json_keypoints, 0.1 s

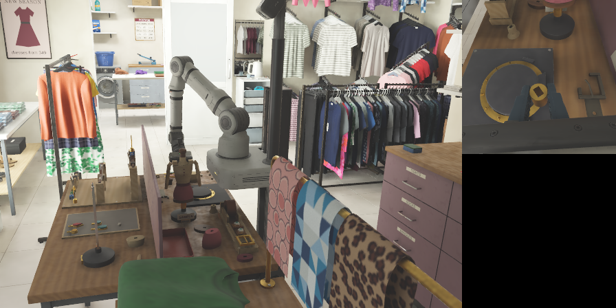R 269 -151 105, -5 76 -65, 100 8 1, 23. Base. Camera 566 1736 786, -26 -92 -29, -96 27 2
{"arm": {"points": [275.7, -242.5, 182.8, 247.8, -152.8, 105.0, 290.7, -149.5, 105.3]}, "base": [0.0, 0.0, 0.000]}

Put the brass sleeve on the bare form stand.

{"arm": {"points": [286.9, -223.0, 218.5, 267.2, -134.6, 139.1, 287.5, -132.3, 139.3]}}
